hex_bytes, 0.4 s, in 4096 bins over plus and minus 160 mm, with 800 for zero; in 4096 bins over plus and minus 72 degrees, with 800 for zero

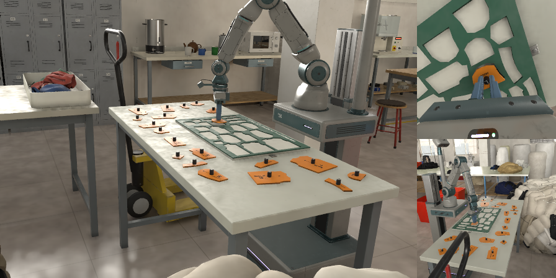R 63 466 1841, 0 100 0, -5 0 100, 13. Base. Camera 1329, 1 30 95, 100 -4 0

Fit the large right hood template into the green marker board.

80180C88C800800800FFF800800800
